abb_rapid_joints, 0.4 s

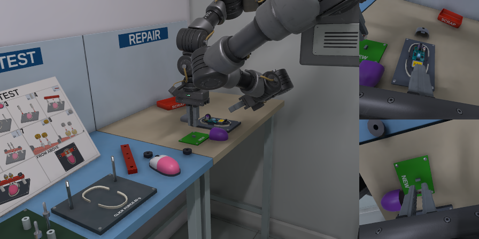R joints 88 -10 -121 75 -60 5 -86, 499 32 60, 0 0 -100, 99 -12 0, 11. L joints 59 -11 -126 102 22 -105 -79, 401 -110 78, 82 -10 -56, -12 -99 0, 0. Torso joints 802. Base. Camera 5 1054 474, 45 -83 -33, -89 -46 -5
T_ROB_R: MoveAbsJ [87.9,-10.1,-120.7,74.7,-60.0,5.4,-86.1], vmax, fine, tool0;
T_ROB_R: g_MoveTo 11.5;
T_ROB_L: MoveAbsJ [59.3,-10.8,-125.5,101.7,21.9,-104.7,-79.3], vmax, fine, tool0;
T_ROB_L: g_MoveTo 0.0;
Set_torso [802.4];
Set_base [0.0,0.0,0.0];

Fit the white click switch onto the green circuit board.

T_ROB_R: MoveAbsJ [90.6,2.2,-121.4,86.8,-58.7,2.1,-88.0], vmax, fine, tool0;
T_ROB_R: g_MoveTo 0.5;
T_ROB_L: MoveAbsJ [59.3,-10.8,-125.7,101.7,21.9,-104.7,-79.2], vmax, fine, tool0;
T_ROB_L: g_MoveTo 0.7;
